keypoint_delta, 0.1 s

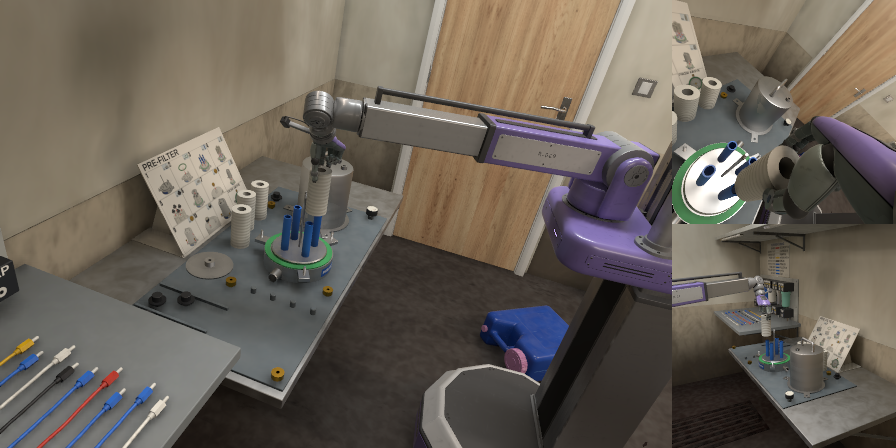R 29 520 1194, 1 100 -2, 34 2 94, 51, tips 15 13 123, 24 78 123, 6 79 123, -8 29 64, -17 31 57. Base. Camera 1555, 7 49 87, 99 -14 0

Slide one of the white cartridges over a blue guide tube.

R488520494503500512493500484t501530491i499481497m500484496r500500499l501500501
